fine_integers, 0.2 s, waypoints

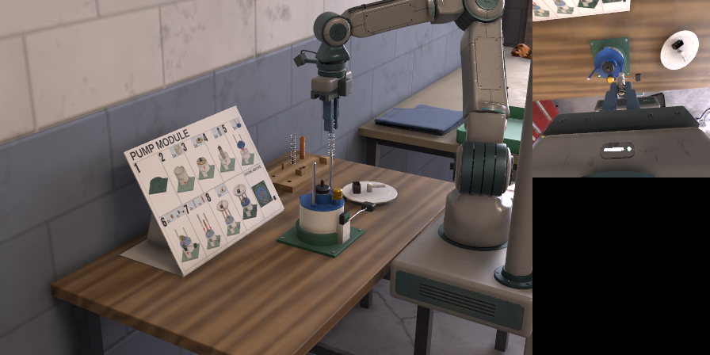R 407 56 275, -1 -1 -100, 1 -100 1, 14. Base. Camera -380 1515 808, 51 -77 -37, -83 -55 -1
40685,5630,27518,31337,97,-161,1362,0,0,0

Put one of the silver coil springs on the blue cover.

40687,5634,26411,31338,99,-155,0,20,-2,-1
